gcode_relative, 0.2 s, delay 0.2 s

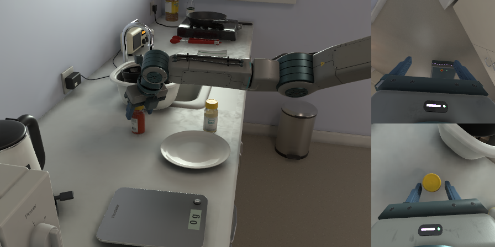R 512 -898 72, 0 -51 -86, -100 0 0, 60. L 725 239 88, 0 0 -100, 0 -100 0, 110. Camera 951 -21 572, -50 -72 -48, -83 56 2

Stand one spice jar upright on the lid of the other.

T1 G91 G1 X0.2 Y-0.1 Z-1.0 A0.0 B0.0 C0.0 S58.3
